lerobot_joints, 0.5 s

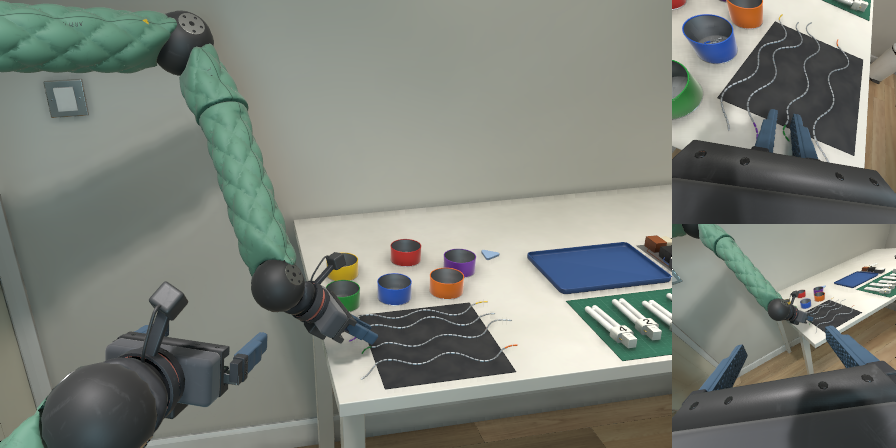R joints 5 26 -13 128 -102 62 -38, 605 -77 1059, 30 91 -27, 95 -32 -3, 110. L joints 84 38 -131 100 -165 62 123, 826 270 813, 72 22 -66, 29 -96 0, 20. Torso joints 815. Camera 712 -689 1467, 6 91 -41, 100 -8 -3
{"right_j1.pos": 4.7, "right_j2.pos": 26.2, "right_j3.pos": -13.1, "right_j4.pos": 127.9, "right_j5.pos": -102.4, "right_j6.pos": 61.8, "right_j7.pos": -37.8, "right_grip.pos": 100, "left_j1.pos": 84.5, "left_j2.pos": 38.0, "left_j3.pos": -130.9, "left_j4.pos": 100.2, "left_j5.pos": -165.0, "left_j6.pos": 61.9, "left_j7.pos": 123.3, "left_grip.pos": 18, "t1.pos": 815.3}

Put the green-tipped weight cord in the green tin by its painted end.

{"right_j1.pos": 4.7, "right_j2.pos": 26.2, "right_j3.pos": -13.1, "right_j4.pos": 128.0, "right_j5.pos": -102.4, "right_j6.pos": 61.9, "right_j7.pos": -37.7, "right_grip.pos": 100, "left_j1.pos": 85.3, "left_j2.pos": 36.5, "left_j3.pos": -132.8, "left_j4.pos": 100.2, "left_j5.pos": -164.6, "left_j6.pos": 61.9, "left_j7.pos": 125.1, "left_grip.pos": 18, "t1.pos": 814.3}
